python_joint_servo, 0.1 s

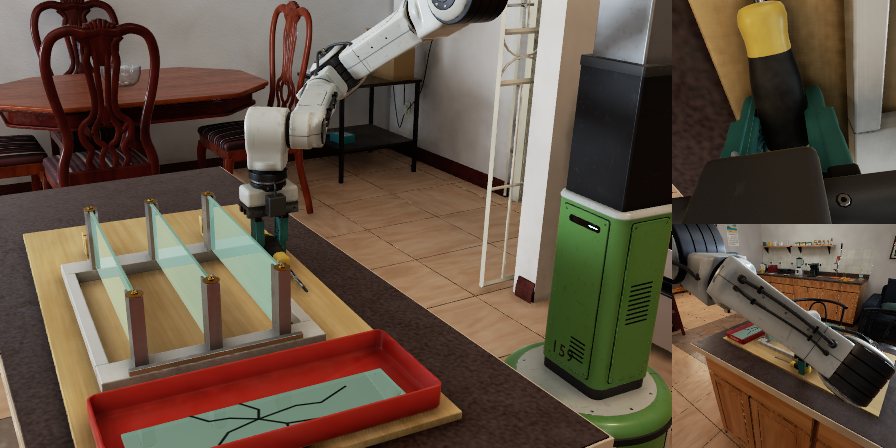R joints 79 64 -121 129 51 -86 -31, 670 -80 25, 0 0 -100, 100 0 0, 32. Torso joints 568. Base. Camera 1110 1123 551, -40 -85 -35, -90 43 1
arm.servo_j([1.380, 1.112, -2.110, 2.258, 0.882, -1.496, -0.533])
arm.gripper.move(0.032)
torso.move(0.568)
base.move(0.000, 0.000, 0.000)

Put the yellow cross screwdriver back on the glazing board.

arm.servo_j([1.379, 1.112, -2.110, 2.258, 0.882, -1.497, -0.532])
arm.gripper.move(0.043)
